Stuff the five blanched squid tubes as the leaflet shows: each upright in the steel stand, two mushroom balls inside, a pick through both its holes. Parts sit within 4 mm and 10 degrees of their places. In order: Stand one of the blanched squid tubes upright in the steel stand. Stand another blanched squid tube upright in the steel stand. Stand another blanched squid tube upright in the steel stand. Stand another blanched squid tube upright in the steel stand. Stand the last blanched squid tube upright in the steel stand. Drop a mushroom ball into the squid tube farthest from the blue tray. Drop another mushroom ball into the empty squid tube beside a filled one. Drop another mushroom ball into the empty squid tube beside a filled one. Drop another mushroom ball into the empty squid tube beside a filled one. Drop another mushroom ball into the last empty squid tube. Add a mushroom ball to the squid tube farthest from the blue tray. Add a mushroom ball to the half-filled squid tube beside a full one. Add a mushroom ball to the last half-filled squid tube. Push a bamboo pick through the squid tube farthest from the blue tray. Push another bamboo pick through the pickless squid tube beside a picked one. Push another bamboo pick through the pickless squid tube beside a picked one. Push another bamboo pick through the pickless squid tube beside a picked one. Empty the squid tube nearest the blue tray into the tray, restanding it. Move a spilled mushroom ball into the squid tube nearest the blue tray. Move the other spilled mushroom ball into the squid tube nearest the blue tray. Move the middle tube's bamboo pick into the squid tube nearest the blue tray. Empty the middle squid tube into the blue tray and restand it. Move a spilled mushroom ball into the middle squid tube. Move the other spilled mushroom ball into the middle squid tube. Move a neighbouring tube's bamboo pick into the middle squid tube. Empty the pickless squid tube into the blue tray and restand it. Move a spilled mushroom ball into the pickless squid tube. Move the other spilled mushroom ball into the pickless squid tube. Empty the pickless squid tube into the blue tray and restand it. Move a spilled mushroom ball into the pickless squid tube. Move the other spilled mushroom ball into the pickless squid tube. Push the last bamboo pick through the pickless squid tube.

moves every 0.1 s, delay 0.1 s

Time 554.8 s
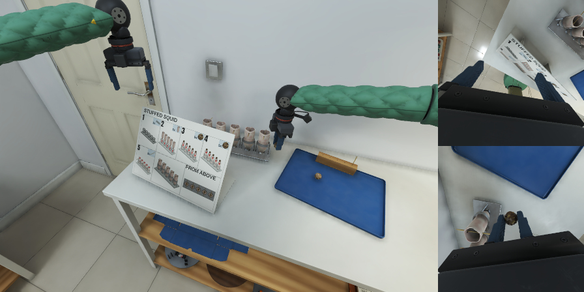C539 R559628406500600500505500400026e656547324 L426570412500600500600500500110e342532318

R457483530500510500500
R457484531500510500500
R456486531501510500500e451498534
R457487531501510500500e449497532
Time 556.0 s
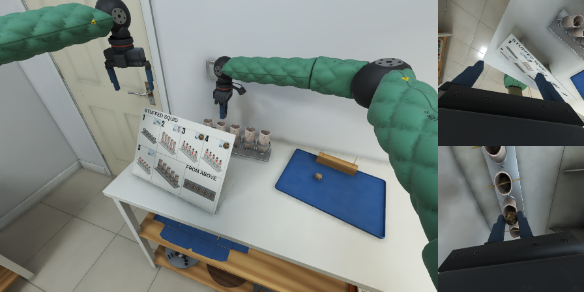C539 R506617444500600499467499406026e599544357 L426570412500600500600500500110e342532318

R501521500
R502513499
R502507498
R501505498
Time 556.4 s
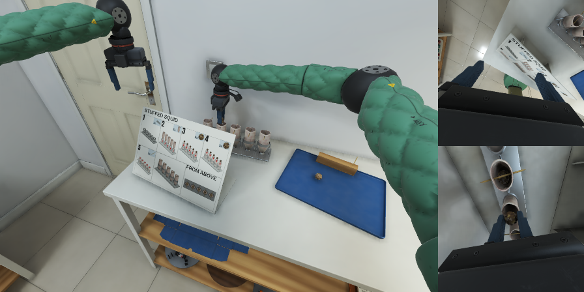C539 R503625446500600500466500406026e595548359 L427570411500600500600500500110e342531318

R500503499
R500502499
hold
hold
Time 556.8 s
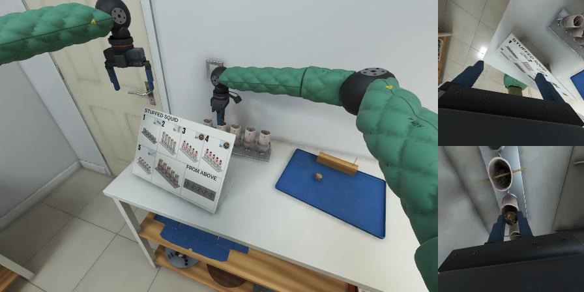C539 R503627446500600500466500406026e595550359 L426570412500600500600500500110e342532318

hold
hold
hold
hold
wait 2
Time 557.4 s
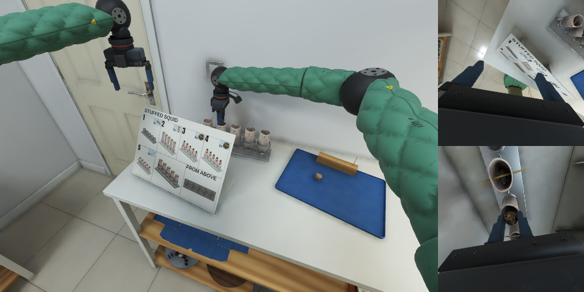C539 R503627446500600500466500406026e595550359 L426570412500600500600500500110e342532318

R503499498
hold
hold
hold
hold
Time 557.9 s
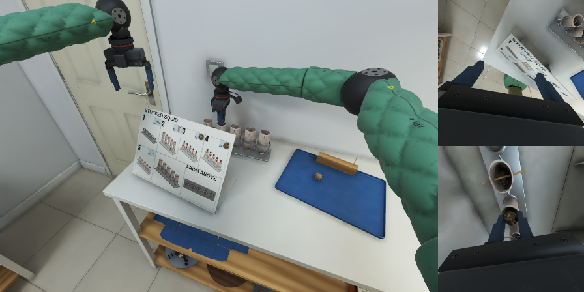C539 R503627446500600500466500406026e595550359 L426570412500600500600500500110e342532318

hold
R501498499
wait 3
R501498499500500500510
hold
hold
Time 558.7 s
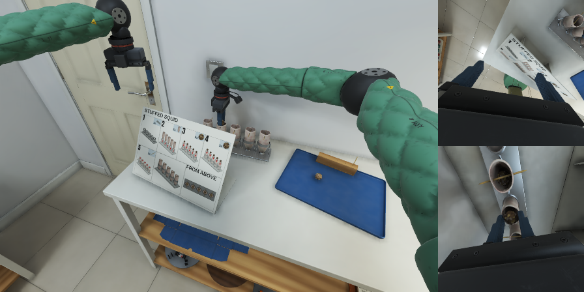C539 R503627446500600500466500406036e595550359 L427570412500600500600500500110e342532318

hold
hold
hold
R500494499
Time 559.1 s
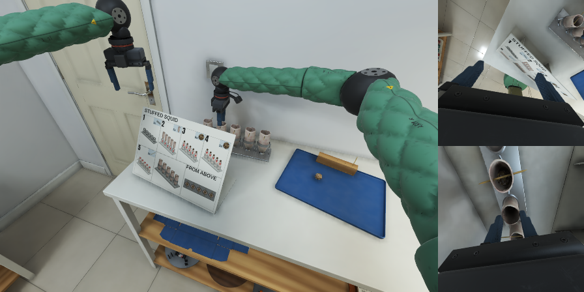C539 R503627446500600500466500406036e595550359 L427570412500600500600500500110e342532318

R498486500
R491481502
R482483505e468498507
R476488507
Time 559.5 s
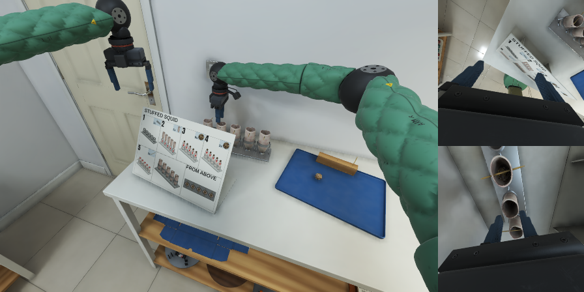C539 R500622447500600500466500406036e593548359 L426570412500600500600500500110e342532318

R476492507
R483495506
R492497503
R499498500
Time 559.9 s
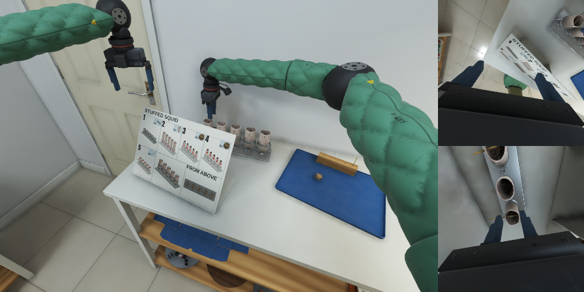C539 R492620450500600500466500406036e583547361 L427571412500600500600500500110e343532318

R501498498
hold
hold
hold
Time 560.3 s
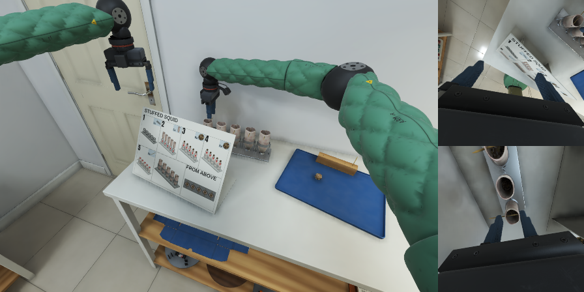C539 R491620451500600500466500406036e582547361 L427570411500600500600500500110e342532318

hold
hold
hold
hold
hold
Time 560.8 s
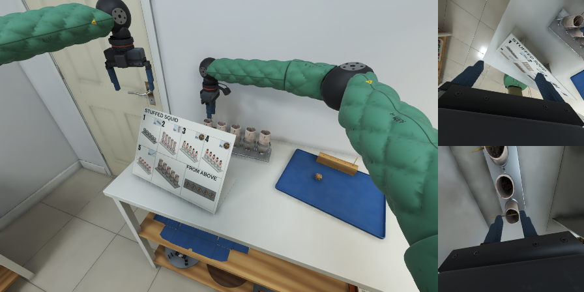C539 R491620451500600500466500406036e582547361 L427571411500600500600500500110e343532318

hold
R512496493
R525493486501500502500
R539491480501500504500e542502491
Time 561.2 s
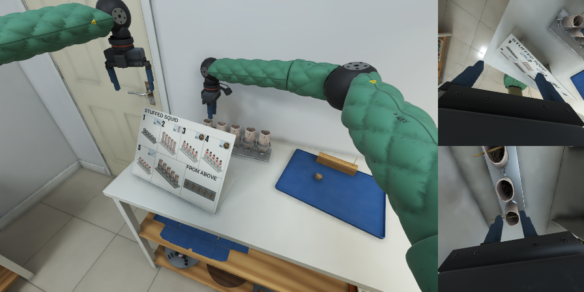C539 R493620450500600500466500406036e584547361 L427571411500600500600500500110e343532317

R545491475502499507500e552501487
R549493473503499509500e561505481
R548495473503499510503e560511478
R547498473502499510500e559514474
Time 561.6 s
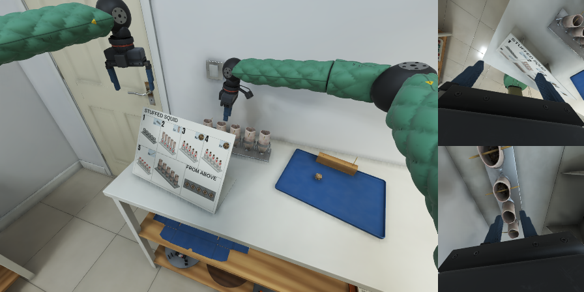C539 R510617441491600504467501406036e610545354 L427570411500600500600500500110e342531318

R547499473502499511500e556515472
R547502473503499511500e553518470
R549503473503500511500e554520465
R547504473503499511500e549521464
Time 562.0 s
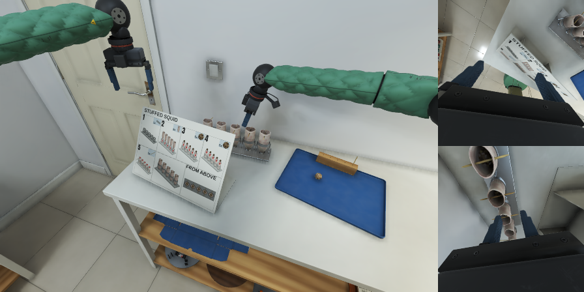C539 R532617429475596509468500405039e637549340 L426570412500600500600500500110e342532318

R549507473503499511500e547520461
R547510474503499510500e542519461
R547511474503499510500
R544512474503499511500
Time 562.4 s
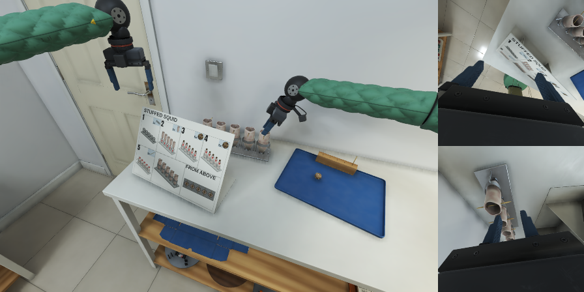C539 R551620418460591513469500405039e659554322 L426569412500600500600500500110e341531318

R546514474503499511503
R544516474503499511500e528517459
R544518474503499510500e525515459
R543519475503499510500e522514460
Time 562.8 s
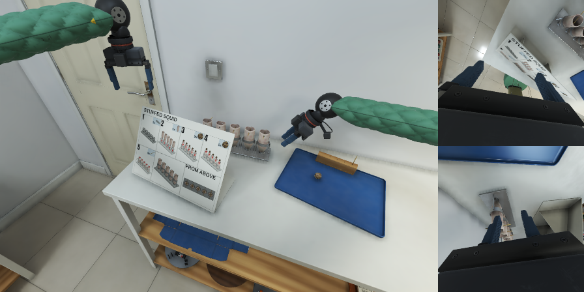C539 R570627408446583516471500404042e675563301 L426570412500600500600500500110e341532318

R543522475503499511500
R542522476503499511500
R541522477503499510500
R541524476503500509500
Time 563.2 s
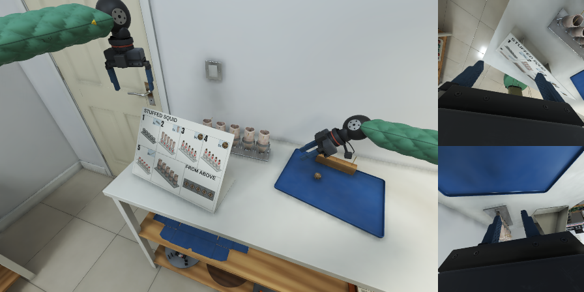C539 R588637398434573519472500404042e685568282 L426570412500600500600500500110e341532319

R538524477503500508500
R531521481e505505483
R524516486501499502500e502501493
R512508492e500502499
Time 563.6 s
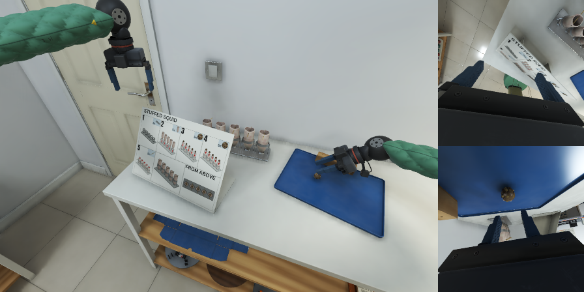C539 R603647390428566521472500404042e689571267 L426570413500600500600500500110e341532319

hold
R499499499
R499498499
hold
hold
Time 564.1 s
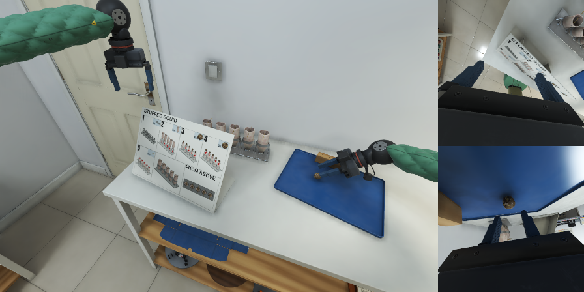C539 R606649388427566521473500404042e690570265 L426571413500600500600500500110e341532319

R498498499
R497498499
hold
hold
hold
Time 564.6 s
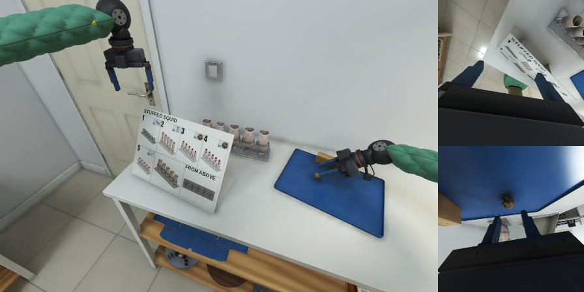C539 R605649388427566521473500404042e690571265 L426570413500600500600500500110e341532319

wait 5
R499505500500503501500
R499511500500505501497
R499514499500504501500
R499512499
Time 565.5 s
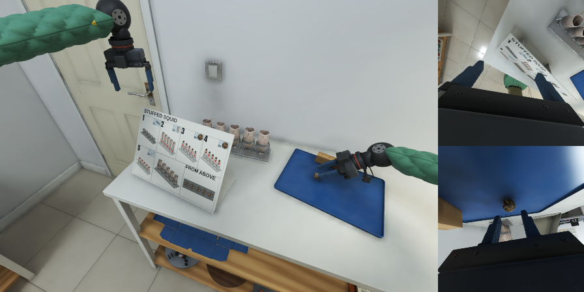C539 R605651389427565522470500404042e690571265 L426570413500600500600500500110e341532319

R499510499500501500497
R499508499
R499505499
hold
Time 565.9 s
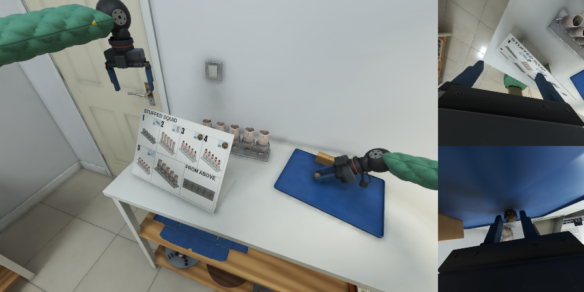C539 R605657388428565524468500405037e690573266 L426570413500600500600500500110e341532319

hold
R499498499501500500497
R499498499501500500496
R500498499500500500500
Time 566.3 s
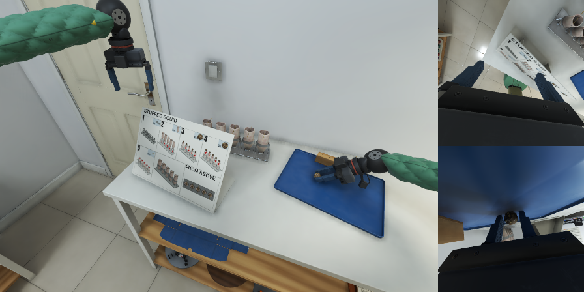C539 R605657389428565525468500405034e690573266 L426570413500600500600500500110e341532319

R500498499500500500497
R499498499
R499498499500500500497
R499498499
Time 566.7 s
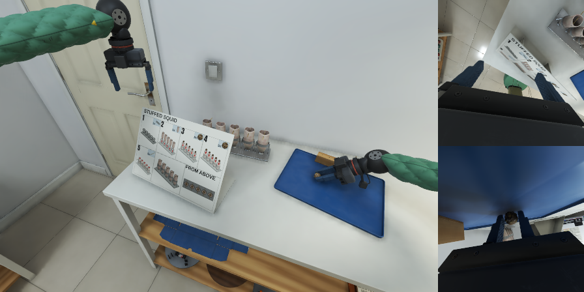C539 R605657389427564525468500405030e690573266 L426570413500600500600500500110e341532319

R499498499500500500497
hold
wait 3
R499494499
R499491499500500499500
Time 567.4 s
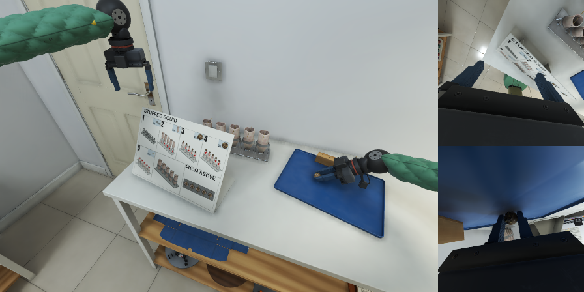C539 R605657389427564525468500405026e690573266 L426570413500600500600500500110e341532319

R499489499499500497500
R499489498498500494500
R499492498497500491500
R499496498496500488500
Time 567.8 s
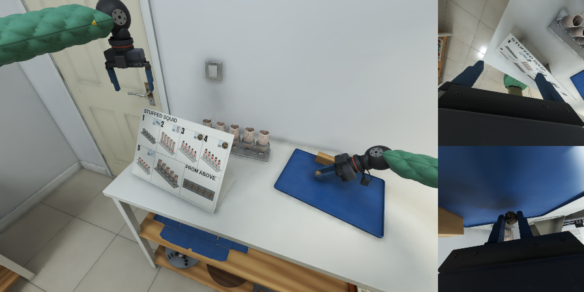C539 R605654388430568524468500405026e690572265 L426570413500600500600500500110e341532319

R499499498495500486500e495493519
R499499498495500484500
R499498498495500483500
R500499498494500483500
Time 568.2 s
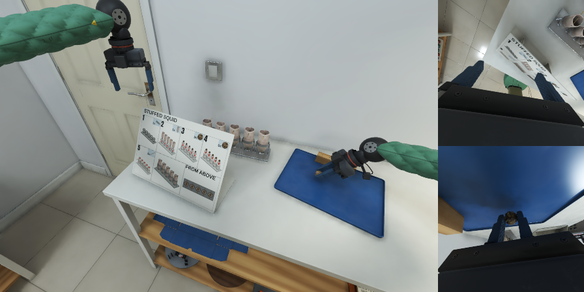C539 R605653388445581519468500405026e689568269 L426570413500600500600500500110e341532319

R500498498494500483500
R500499498494500483500
R499499498494499483500
R499498498494499483500
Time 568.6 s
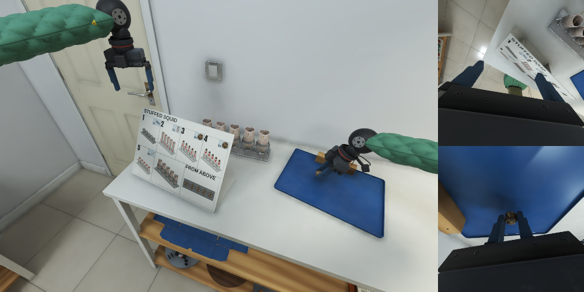C539 R606654387466593512467500405026e687566276 L426570413500600500600500500110e341532319

R499498498494500483500
R500499497494500483500
R499498497495500483500e485496532
R500498498495500483500
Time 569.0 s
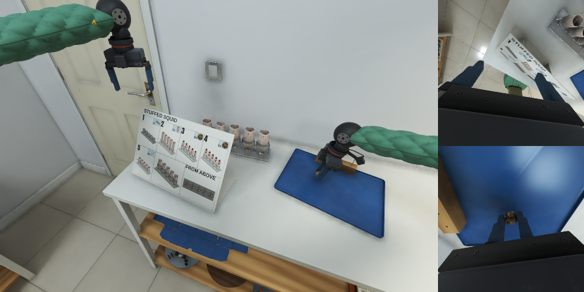C539 R606654387490599503468500405026e683565285 L426570412500600500600500500110e341532319

R499497498494500483500
R499498498494500483500
R500499498494500483500
R500499498494500483500
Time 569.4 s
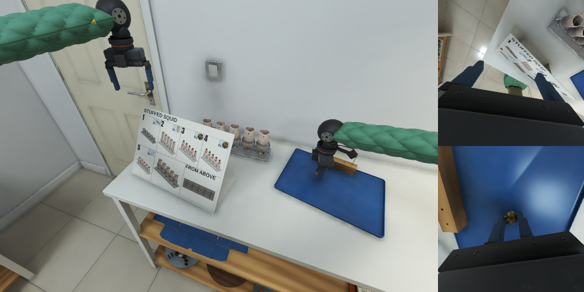C539 R606653386511599496468500405026e678563296 L426570412500600500600500500110e341532319

R499498497494500483500
R499497498494500482500
R500498498495500483500
R500498498495500483500e475500532
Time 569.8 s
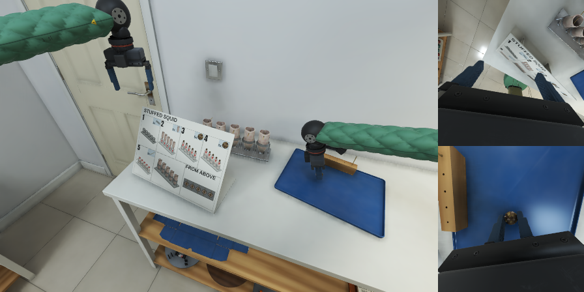C539 R606653386538592487468500405026e671563307 L426570412500600500600500500110e341532318

R500498497494500483500
R499498498494500483500
R500500498494500483500e471494533
R500499498495500484500e468487534
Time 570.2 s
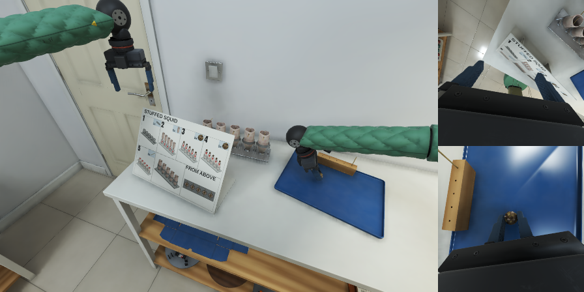C539 R607654385556580481467500405026e663564318 L426571412500600500600500500110e341532318

R500500498495500486500e469485532
R500503498496500489500e471487528
R501506498497500493500
R500502500499500496500
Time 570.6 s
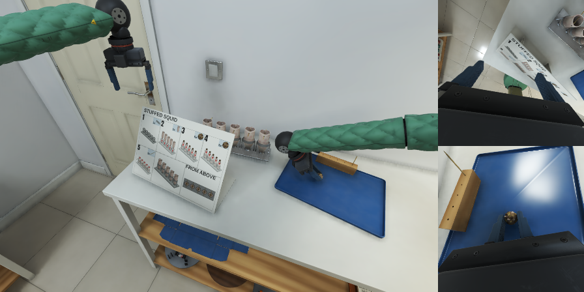C539 R607654384573563475468500405026e652555328 L426570412500600500600500500110e342532318

R500504498499500498500
R501503498
R501502499
hold
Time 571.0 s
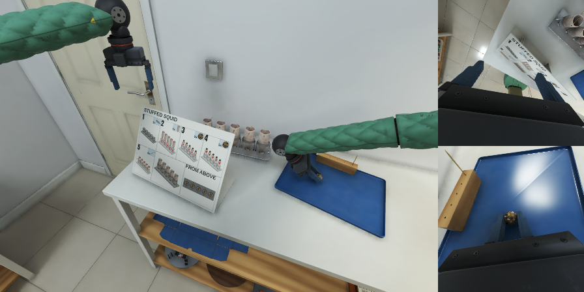C539 R607656385576560474468500405026e650556331 L426570412500600500600500500110e342531318

hold
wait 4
R501500498
hold
R501499499
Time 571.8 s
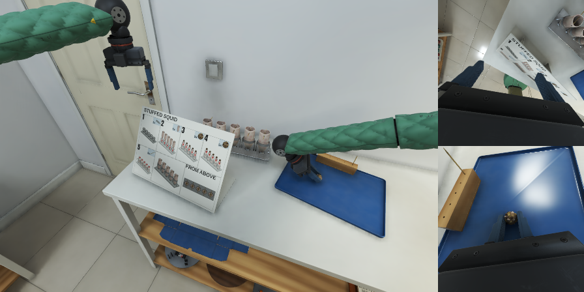C539 R607657385576560474468500405026e650556331 L426570412500600500600500500110e342531318

hold
hold
R501499499501500500514
hold
R501499499500500500500
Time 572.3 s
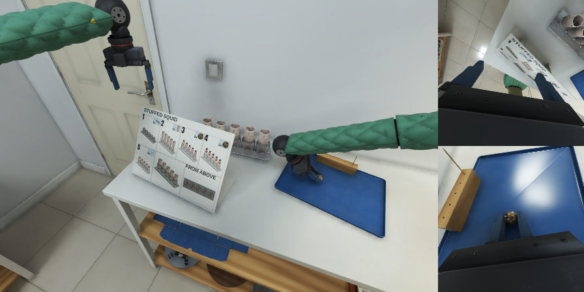C539 R607657385576560474468500405026e650556330 L426570412500600500600500500110e342531318

R500499499
hold
hold
R496494500
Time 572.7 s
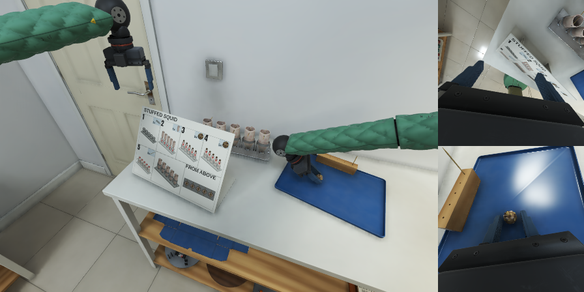C539 R607657385576560474468500405040e650557330 L426570412500600500600500500110e342531318

R487485503
R485482504501500504500
R492484502504500510500e507493494
R501490499506500515500e519494483
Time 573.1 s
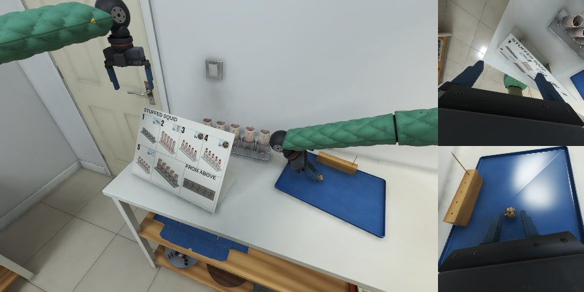C539 R603653386574562474468500405040e649555331 L426570412500600500600500500110e342531318

R504494498507500518500e524499478
R503499497506501519500e523503477 Le506502507
R503498498506501519500
R502499498506500518503
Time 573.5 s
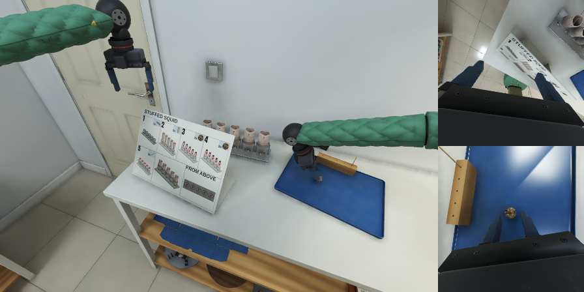C539 R603651386554582481467500406040e660554321 L426571412500600500600500500110e341532318

R502497499507500518500
R502497498507500519500
R502496498507501519500
R502496499507501519500
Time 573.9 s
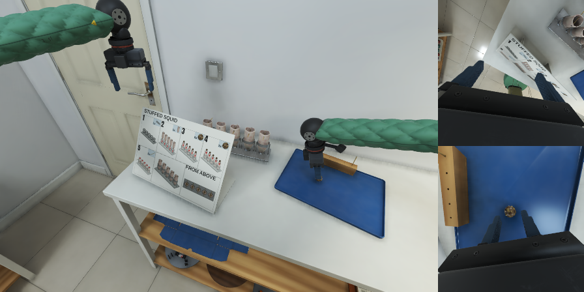C539 R604650385531595490467500406043e671555308 L426571412500600500600500500110e341532318

R502496499506500519500
R501496498506500518500
R501495499507500518500e514504475
R501495499506500516500
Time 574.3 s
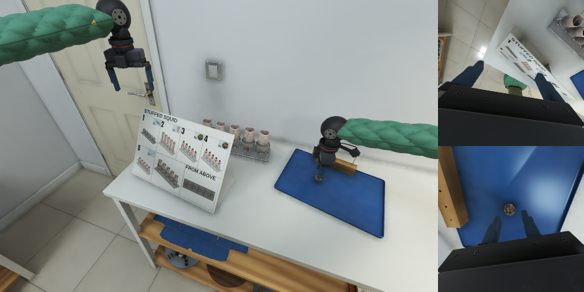C539 R605649385504600499466500406043e679558294 L426570412500600500600500500110e341532319

R502494498505500514500
R502494498503501509500
hold
R499498499500500501500
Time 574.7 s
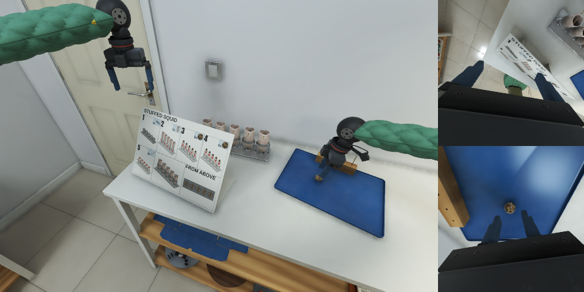C539 R606647385487599505466500406043e684558284 L426570412500600500600500500110e341532319

R498499499
hold
hold
hold
R498498498
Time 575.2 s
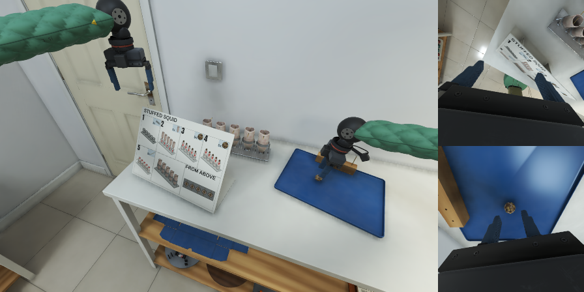C539 R606648385487599504466500406043e685558283 L426570412500600500600500500110e341532319

hold
R498498499
hold
hold
hold
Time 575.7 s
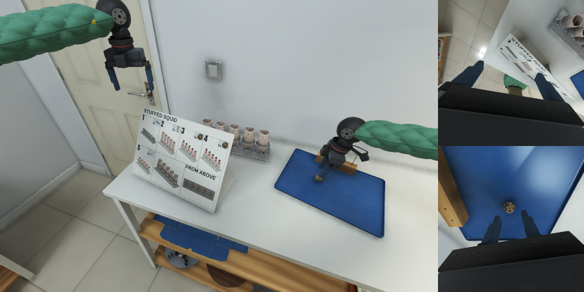C539 R606647385487599504466500406043e685558283 L426570412500600500600500500110e341532319

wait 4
R499502499502499504500
R500506499503499508497
R500509500504498511500
R500510500505498513500
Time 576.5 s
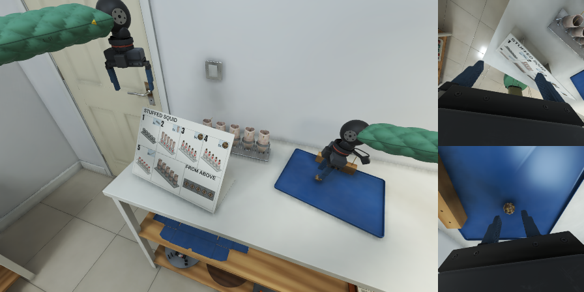C539 R606649385482598506467500406043e686559281 L426570412500600500600500500110e341532319

R501512500504499511500
R501512499503499507497
R499510500502499504500
R499509499
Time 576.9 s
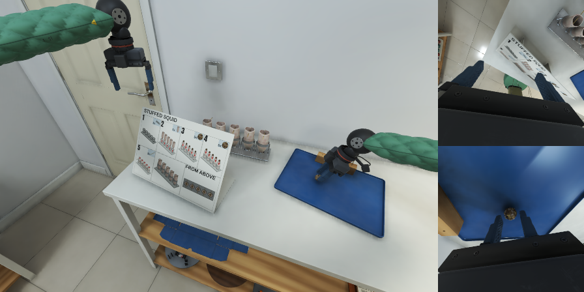C539 R606655386467594511469500405037e687562277 L426570413500600500600500500110e341532319

R499505499500500500500
hold
hold
R500498499500500500497
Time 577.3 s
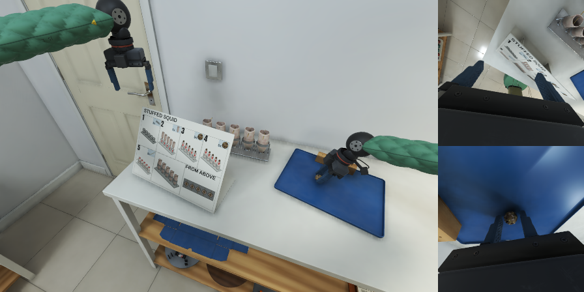C539 R606657386466593511470500405037e687564277 L426570412500600500600500500110e341532319

R499499499500500500496
R499499499
R499498499500500500497
hold
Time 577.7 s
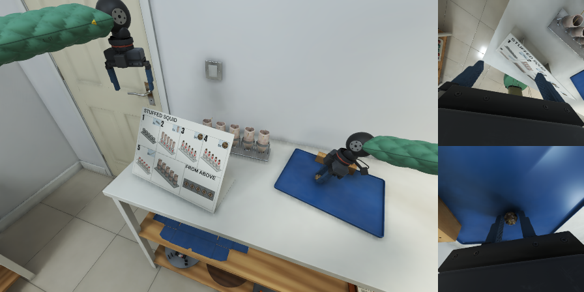C539 R606658386466593511470500405030e687564277 L426570413500600500600500500110e341532319

R499498499500500500497
hold
R499498499500500499497
hold
